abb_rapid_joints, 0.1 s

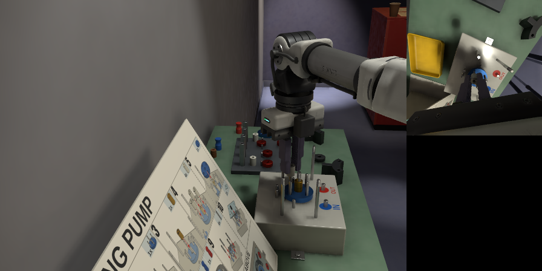R joints -64 103 82 125 75 90 -8, 623 -2 970, 0 0 -100, -81 -58 0, 14. Torso joints 623. Base. Camera 645 715 1348, 19 -90 -40, -98 -18 -5
MoveAbsJ [-64.0,102.7,81.6,125.1,74.7,89.6,-7.6], vmax, fine, tool0;
g_MoveTo 14.3;
Set_torso [622.5];
Set_base [0.0,0.0,0.0];

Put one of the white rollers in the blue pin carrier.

MoveAbsJ [-64.0,102.4,82.4,125.3,75.4,89.1,-7.7], vmax, fine, tool0;
g_MoveTo 0.0;
Set_base [-0.2,0.1,0.0];
